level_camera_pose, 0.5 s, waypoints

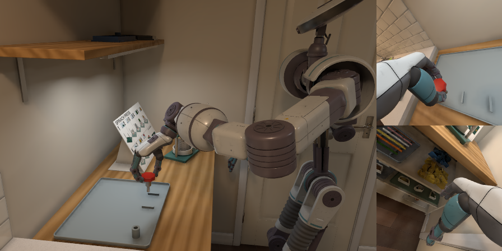R 358 802 1594, 10 99 5, -97 9 23, 119, tips 21 -14 152, 30 130 154, 6 130 155. L -137 519 973, -1 100 0, 86 1 51, 41, tips 22 -29 153, 30 -89 154, 6 -91 154. Base. Camera 1555, 1 31 95, 100 -3 0
R590701649510599505403509523119t500500500i500500500m500500500 L466630493499600500586501551041t500500500i500500500m500500500 B500500500

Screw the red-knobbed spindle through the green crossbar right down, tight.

L477621543499600500596501529026t503468490i499522494m501514496
